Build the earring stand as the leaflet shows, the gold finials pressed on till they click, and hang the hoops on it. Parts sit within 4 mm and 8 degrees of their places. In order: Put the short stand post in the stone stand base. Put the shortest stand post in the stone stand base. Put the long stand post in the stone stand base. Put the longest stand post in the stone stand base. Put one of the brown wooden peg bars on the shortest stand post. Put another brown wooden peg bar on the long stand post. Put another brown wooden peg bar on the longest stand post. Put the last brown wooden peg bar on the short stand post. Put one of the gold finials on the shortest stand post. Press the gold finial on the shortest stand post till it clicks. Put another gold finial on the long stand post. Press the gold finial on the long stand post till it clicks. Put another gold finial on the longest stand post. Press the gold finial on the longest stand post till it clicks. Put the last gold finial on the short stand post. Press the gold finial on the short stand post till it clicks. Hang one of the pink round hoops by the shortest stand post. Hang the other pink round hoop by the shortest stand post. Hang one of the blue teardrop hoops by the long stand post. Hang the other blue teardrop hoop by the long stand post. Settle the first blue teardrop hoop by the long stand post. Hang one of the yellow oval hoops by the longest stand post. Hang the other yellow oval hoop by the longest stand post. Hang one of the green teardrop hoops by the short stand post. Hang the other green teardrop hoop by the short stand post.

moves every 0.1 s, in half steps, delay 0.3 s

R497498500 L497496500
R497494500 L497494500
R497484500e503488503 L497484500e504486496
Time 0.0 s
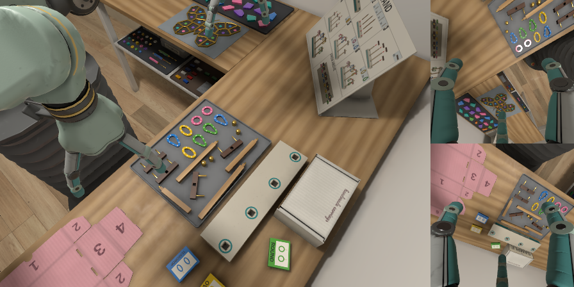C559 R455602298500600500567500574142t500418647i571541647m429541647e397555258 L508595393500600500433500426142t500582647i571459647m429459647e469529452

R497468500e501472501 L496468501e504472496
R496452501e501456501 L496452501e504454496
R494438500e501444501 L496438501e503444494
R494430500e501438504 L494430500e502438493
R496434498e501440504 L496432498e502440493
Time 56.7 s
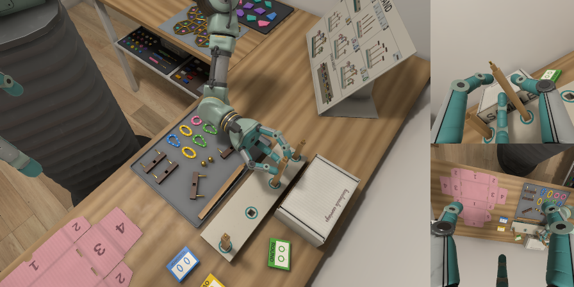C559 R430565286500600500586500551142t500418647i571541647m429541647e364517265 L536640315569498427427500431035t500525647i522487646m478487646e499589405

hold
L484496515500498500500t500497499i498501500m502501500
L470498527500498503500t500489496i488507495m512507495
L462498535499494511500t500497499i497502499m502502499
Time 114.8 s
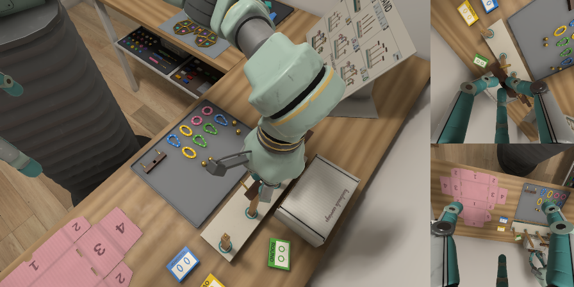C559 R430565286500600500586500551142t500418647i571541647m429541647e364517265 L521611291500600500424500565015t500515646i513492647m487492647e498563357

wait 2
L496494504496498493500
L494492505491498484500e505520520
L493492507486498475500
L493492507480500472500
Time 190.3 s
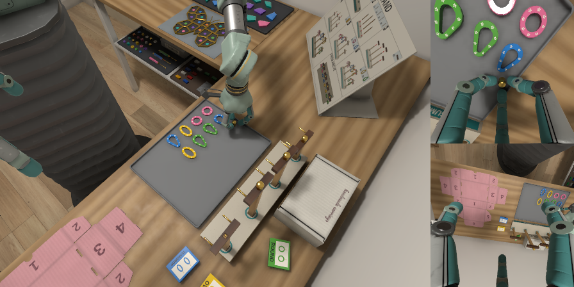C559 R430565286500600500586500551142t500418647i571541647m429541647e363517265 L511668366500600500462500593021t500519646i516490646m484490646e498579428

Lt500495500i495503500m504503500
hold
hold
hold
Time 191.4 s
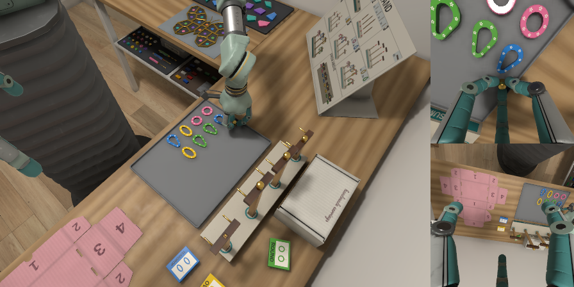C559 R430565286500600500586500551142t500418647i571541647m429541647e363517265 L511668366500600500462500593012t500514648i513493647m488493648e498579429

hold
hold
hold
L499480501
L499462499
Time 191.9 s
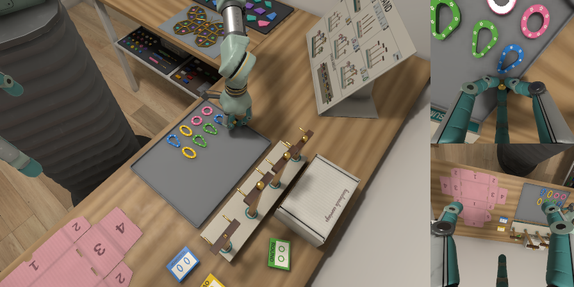C559 R430565286500600500586500551142t500418647i571541647m429541647e364517265 L511669366500600500462500593011t500513646i512493647m488493646e498580428

L499436490499500501500
L498420477
L499406460500500503500
L498400442500500503500
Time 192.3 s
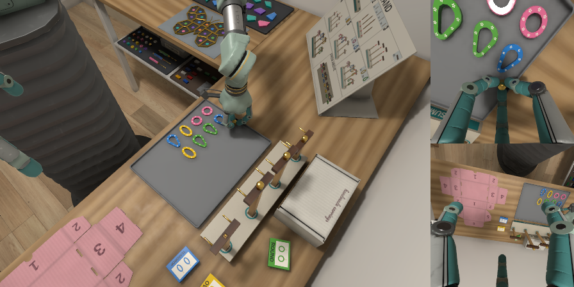C559 R430565286500600500586500551142t500418647i571541647m429541647e363517265 L511667366500600500462500593011t500513646i512493647m488493646e499578429

L501400426500502503500
L498404415
L497410408
L498416402
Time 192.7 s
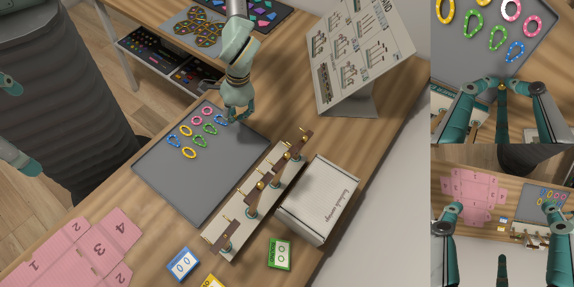C559 R430565286500600500586500551142t500418647i571541647m429541647e363517265 L511653360499600500462500593011t500513646i512493647m488493646e501573427

L496420398499500501500
L495422394
L494426392499502501500
L494430389
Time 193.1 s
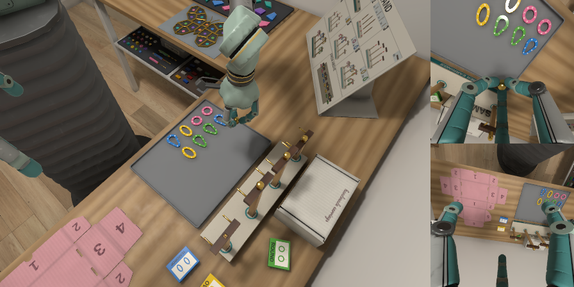C559 R430565286500600500586500551142t500418647i571541647m429541647e363517265 L511638345498600500463500593011t500513646i512493647m488493646e504574416

L493436388
L491440386499502499500
L488444383e486486372
L487450382499502499500e478486369
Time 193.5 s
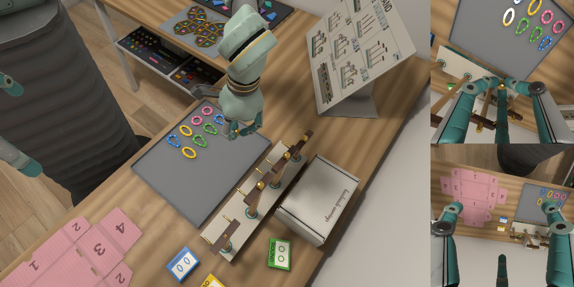C559 R430565286500600500586500551142t500418647i571541647m429541647e364517265 L510626327497600499464500593011t500513646i512493647m488493646e506573398

L484458379500502497500e468486364
L483468377500502497500
L480482377500504497500
L480496380500504497500
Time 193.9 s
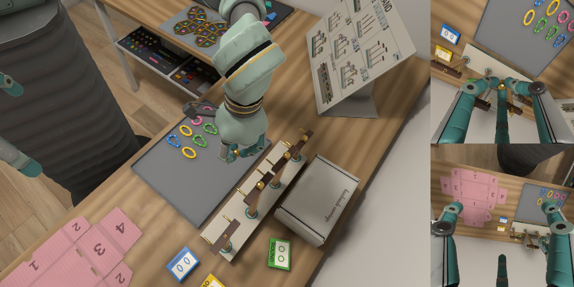C559 R430565286500600500586500551142t500418647i571541647m429541647e364517265 L509617308497600499465500594011t500513646i512493647m488493646e504570378

L478520390500504497500
L479540403500504497500
L482558427502504496500
L485564451500504494500
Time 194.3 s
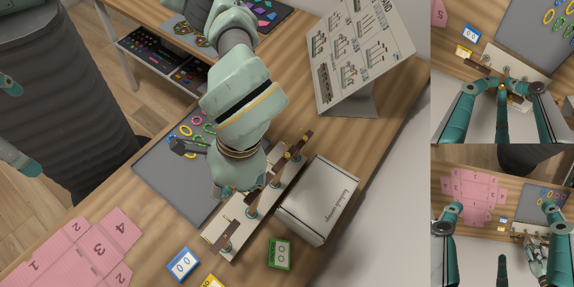C559 R430565286500600500586500551142t500418647i571541647m429541647e364517265 L506614287498600499466500594011t500513646i512493647m488493646e497568357

L491550476
hold
hold
hold
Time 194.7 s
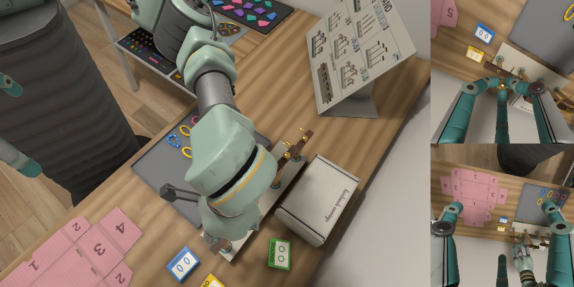C559 R430565286500600500586500551142t500418647i571541647m429541647e364517265 L504622273499600501468499595011t500513646i512493647m488493646e485568341

L496496504500500500500
hold
hold
hold
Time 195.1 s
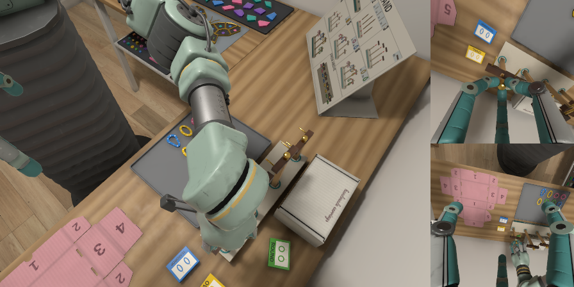C559 R430565286500600500586500551142t500418647i571541647m429541647e364517265 L503626272501600500469500595011t500513646i512493647m488493646e484570340

hold
hold
L496494504
hold
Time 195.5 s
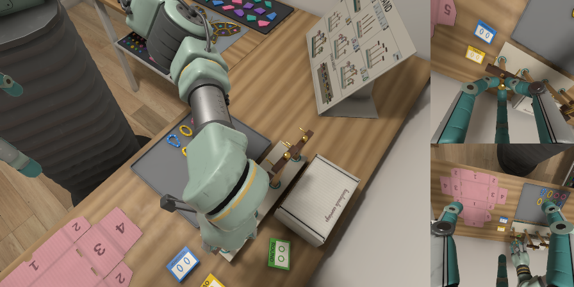C559 R430565286500600500586500551142t500418647i571541647m429541647e364517265 L503626272500600500469500595011t500513646i512493647m488493646e483570340

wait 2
L496498504
L496502504
L494506505
L494508505
L496510504499500501500
L496510504
L496510504
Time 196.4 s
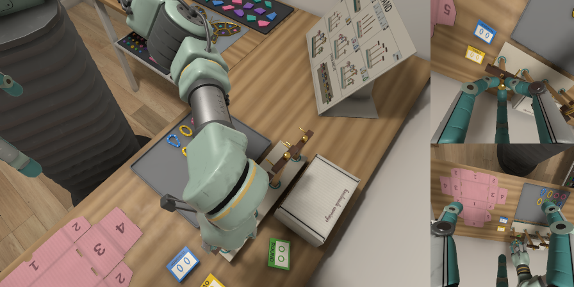C559 R430565286500600500586500551142t500418647i571541647m429541647e364517265 L503626272500600500469500595011t500513646i512493647m488493646e484570340

L493510504
L494508503
L494506503
L497504503
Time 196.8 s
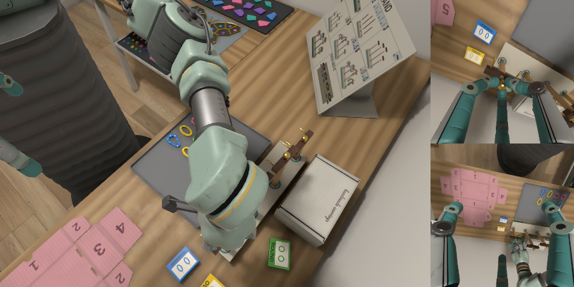C559 R430565286500600500586500551142t500418647i571541647m429541647e364517265 L503629272500600500469500595011t500513646i512493647m488493646e483572340

L496504504
L496502504
L496502504
L497502503
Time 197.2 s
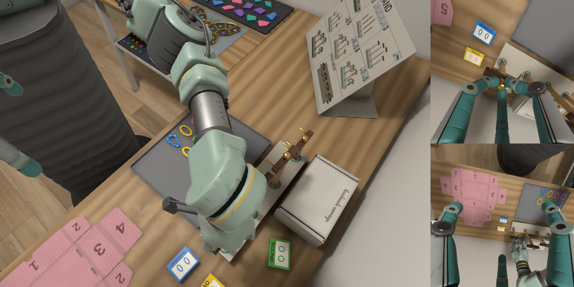C559 R430565286500600500586500551142t500418647i571541647m429541647e364517265 L503631272500600500469500595011t500513646i512493647m488493646e483572340

L497502503
hold
L496498504
hold
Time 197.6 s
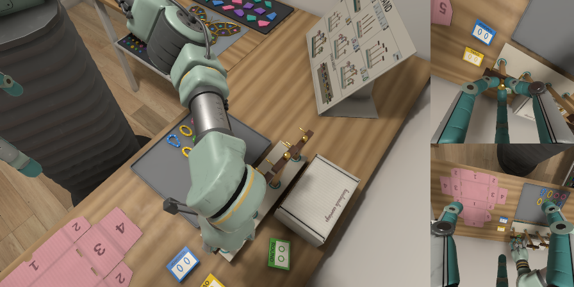C559 R430565286500600500586500551142t500418647i571541647m429541647e364517265 L503632272500600500469500595011t500513646i512493647m488493646e483573340

hold
Lt500505500i504497500m494497500
Lt500508500i507496500m490494499
Lt500511500i510495500m490494499
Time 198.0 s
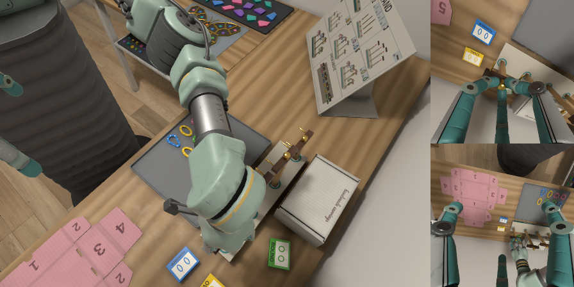C559 R430565286500600500586500551142t500418647i571541647m429541647e364517265 L503632272500600500469500595011t500513646i512493647m488493646e483573340

Lt500505500i505498500m494496500
Lt500499500i500501500m501501501
Lt500496501i497502500m504503502
Lm504503501
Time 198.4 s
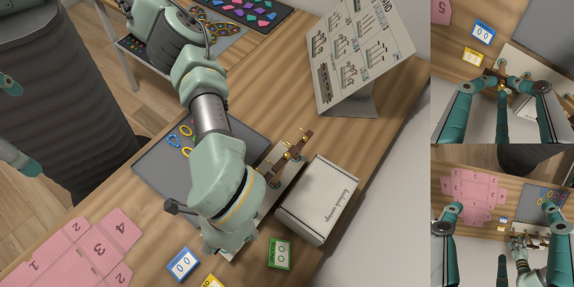C559 R430565286500600500586500551142t500418647i571541647m429541647e364517265 L503632272500600500469500595026t500520646i517490647m481489645e483573340

hold
hold
hold
L494486503
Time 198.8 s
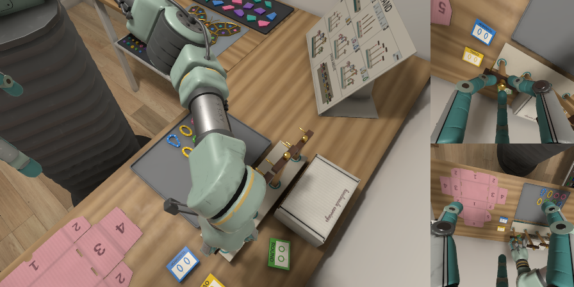C559 R430565286500600500586500551142t500418647i571541647m429541647e364517265 L503632272500600500469500595024t500519647i517490647m482490647e483573340

L494474503
L496464501
L497462503
L497472503
hold
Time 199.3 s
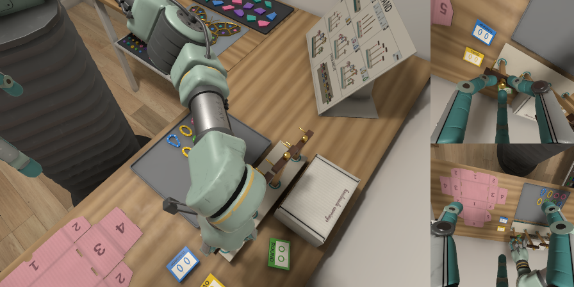C559 R430565286500600500586500551142t500418647i571541647m429541647e364517265 L503631272500600500469500595023t500519647i517491647m483490646e483573340

hold
hold
Lt500495500i496502500m503502500
Li495502500m504502500
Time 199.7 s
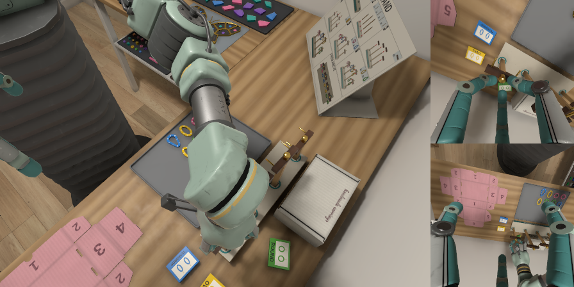C559 R430565286500600500586500551142t500418647i571541647m429541647e364517265 L503627272500600500469500595023t500519647i517491647m483490646e484571340

Lt500494500i495503500m504502500
Lt500494500i495503500m504502500
Lt500495500i495503500m504502500
Lt500494500i495503500m504502500
Lt500494500i495503500m504503500
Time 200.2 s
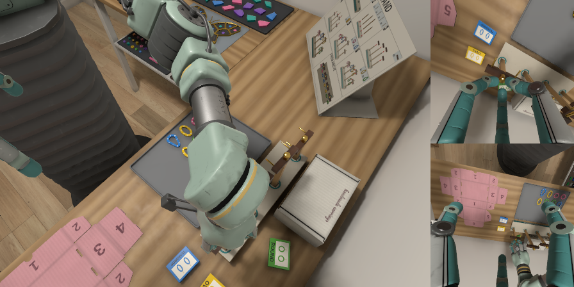C559 R430565286500600500586500551142t500418647i571541647m429541647e364517265 L503627272500600500469500595013t500513647i512493647m486492647e484571340

Li495503500m504503500
Lm504503500
L494500503i496503499m505503500
L494504503t500496498i495503497m503502498
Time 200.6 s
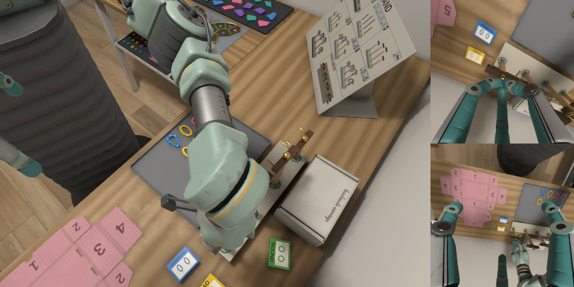C559 R430565286500600500586500551142t500418647i571541647m429541647e364517265 L503627272500600500469500595002t500507647i508495648m491495647e484571340

L494508503t500494497i493504496m505503497
L494510505m504502497
L495510507t500494497i493505496m505503497
L494510508
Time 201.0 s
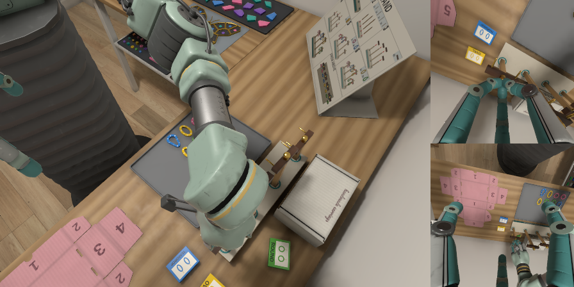C559 R430565286500600500586500551142t500418647i571541647m429541647e364517265 L503628272500600500469500595000t500507648i506496648m492496647e484571340

L495512510t500491496i490507494m508505495
L494516508
L495520510
L495524510
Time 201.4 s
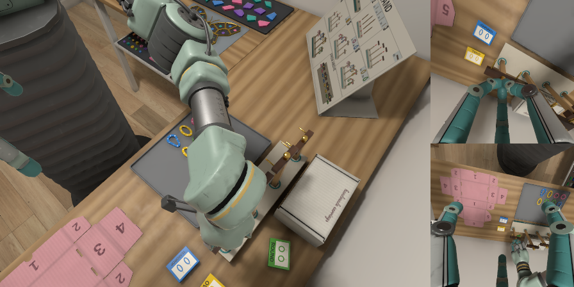C559 R430565286500600500586500551142t500418647i571541647m429541647e364517265 L503629272500600500469500595000t500506647i506496648m492495647e483572341

L495528510
L497532511
L495534513
L497540514503500500500
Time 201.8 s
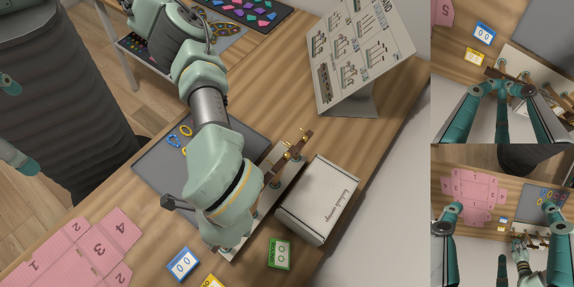C559 R429565286500600500586500551142t500418647i571541647m429541647e364517265 L502629273500600499469501595000t500505647i506495648m492495647e484573341

L500498500503500500500
hold
hold
hold
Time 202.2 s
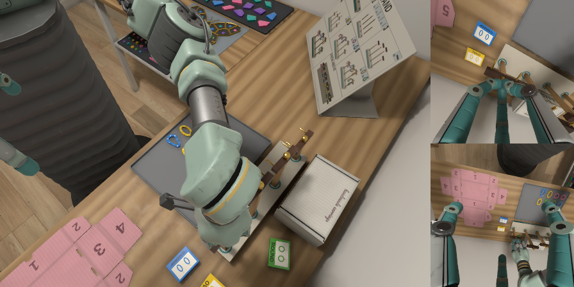C559 R429565286500600500586500551142t500418647i571541647m429541647e364517265 L502630273501600498469502595000t500505647i506495648m492495647e484573342

hold
hold
L495486507
L497472506
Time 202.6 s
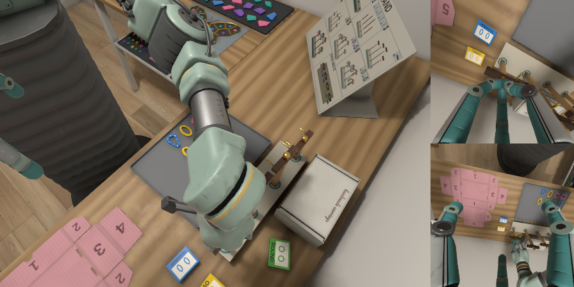C559 R430565285500600500586500551142t500418647i571541647m429541647e364517265 L503629272500600499469501595000t500505647i506495648m492495647e483572341

L498470504
Li490508494m509506496
Lt500492496i489508493m510506495
Lt500491495i488509492m511507494
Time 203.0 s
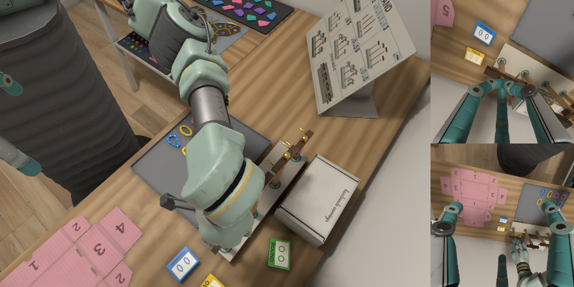C559 R430565286500600500586500551142t500418647i571541647m429541647e364517265 L503627272500600500469500595000t500505647i506495648m493495647e484572341

Li488508493m510506494
Li487509492m510506493
Lt500490494i486509491m512507492
Lt500492495i489508493m509505494
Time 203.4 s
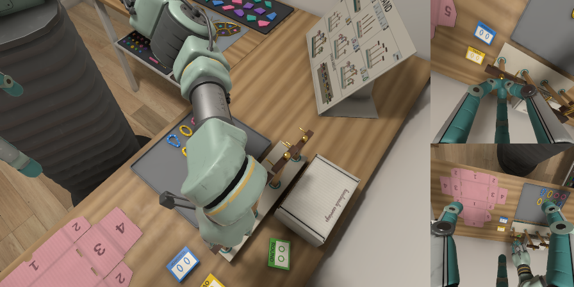C559 R430565286500600500586500551142t500418647i571541647m429541647e364517265 L503626272500600500469500595000t500505647i506495648m493496647e485571341

Lt500496497i494504496m504502497
L494494503m504502498
L491478508501502501500t500502499i500501498m499499499
L485460516501502504500t500513500i510495499m491494500
L473452538500504506500t500520500i517491499m485491500
L460458560501504507500t500518500i516491500m486492501
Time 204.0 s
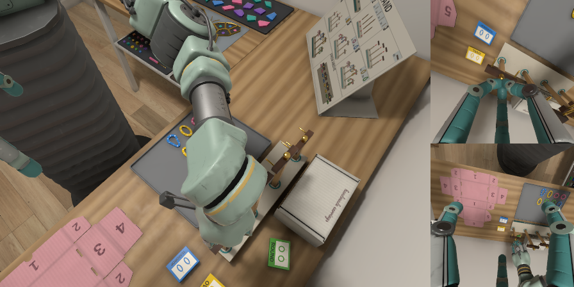C559 R430565286500600500586500551142t500418647i571541647m429541647e364517265 L503626272500600500469500595000t500506647i506495648m493495647e485571341

L449480584501504507500
L444502599503504506500
L445522609503502506500
L448532612503502506500t500499500
